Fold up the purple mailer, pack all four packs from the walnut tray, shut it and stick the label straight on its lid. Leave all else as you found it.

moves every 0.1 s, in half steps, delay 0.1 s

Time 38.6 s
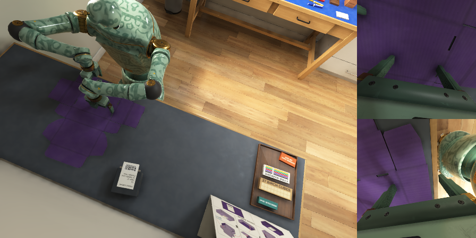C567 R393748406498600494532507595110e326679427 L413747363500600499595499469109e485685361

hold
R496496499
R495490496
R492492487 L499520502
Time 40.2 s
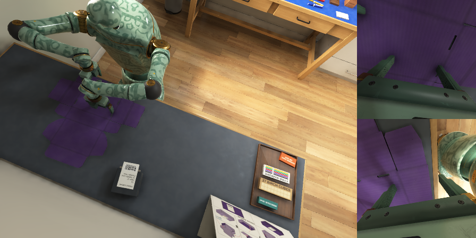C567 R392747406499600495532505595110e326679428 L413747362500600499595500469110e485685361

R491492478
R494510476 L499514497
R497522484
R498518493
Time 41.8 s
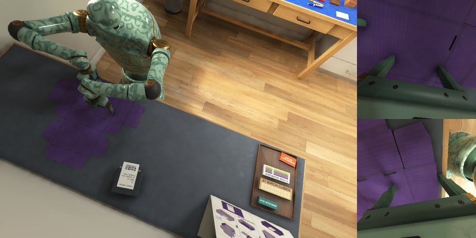C567 R391747401498600496531505595110e325680428 L412747362500600499595499469109e484685361

R494500481
R495494483
R495482483
R494470481
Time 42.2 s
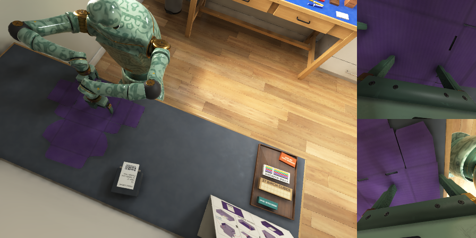C567 R390746399499600497531503595110e325681428 L412747362500600499595500469109e484685361

R494458476
R493448468
R486446444
R479456422
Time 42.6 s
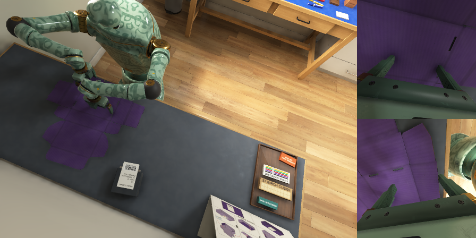C567 R389737396499600497530503595110e326676430 L412747362500600498595499469109e484685361

R472478402
R470502400
R471526409
R478534426
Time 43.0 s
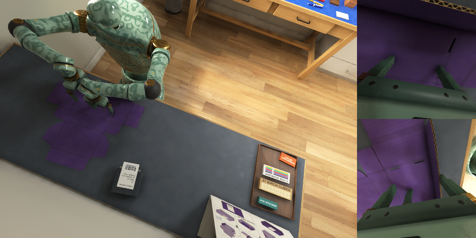C567 R383734378499600497531503595110e329676427 L412747362500600499595500469109e484685361

R488510464
R498474499
R504450518
R506450519
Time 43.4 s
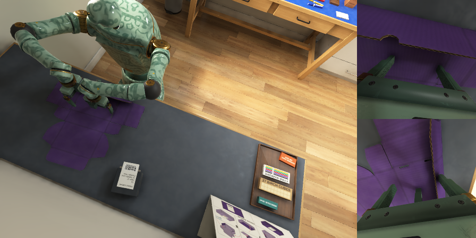C567 R382733374499600496531504595110e330679424 L412747362500600499595500469109e484685361

R504468512
hold
R500498500
hold
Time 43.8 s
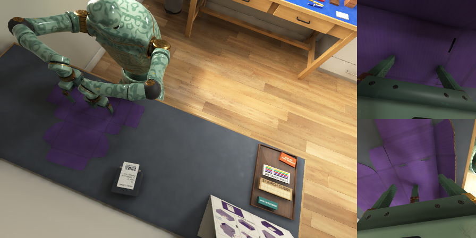C567 R382728376499600495531505595110e330674426 L412747362500600499595500469109e484685361

hold
hold
R499500497
hold
R499502497
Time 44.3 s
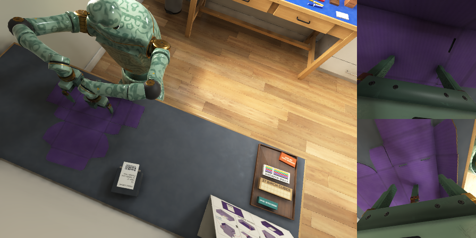C567 R382727376499600495531505595110e330674427 L412747362500600499595500469109e484685361

hold
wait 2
R463498514503506499500 L498506493501498498500
R428494529505514498500 L496494494503494499500
R411494534507518498500 L494490528500494500500
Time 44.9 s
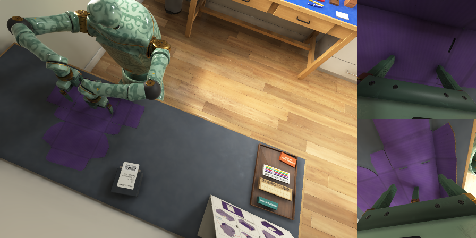C567 R378727378499600496534504594110e329674428 L412747361500600500596500471110e484685361

R420496526507518498500 L495490577
R443506486507514498500 L502496605
R464520440504508499500 L505500608500502500500
R478530413504506499500 L518504596503506499500
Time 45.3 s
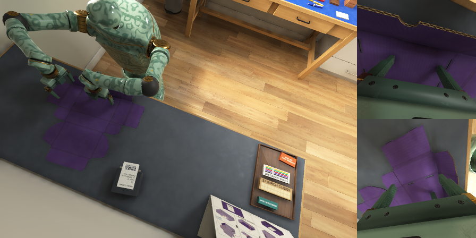C567 R364727380501600500544499590110e320675437 L411745374500600499596500472110e482681362

R481530410503506499500 L531502584503510499500
R481530412501506498500 L537500579500514500500e506492502
R479530412500506500500 L534498565497512501500
R480530410500506500500 L517496506483508507500
